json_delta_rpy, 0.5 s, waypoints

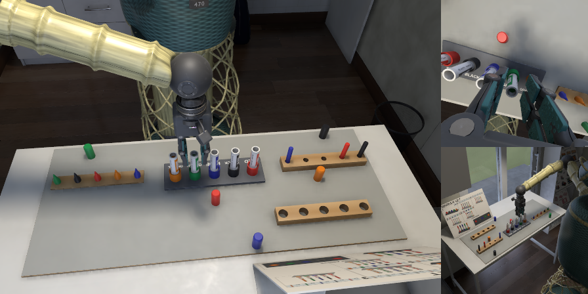R 645 -144 134, 0 0 -100, -20 -98 0, 32. Camera 1170 -268 781, -61 22 -76, 32 95 2

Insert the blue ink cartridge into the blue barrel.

{"arm": {"position": {"x": 7.4, "y": 58.8, "z": 23.0}}}
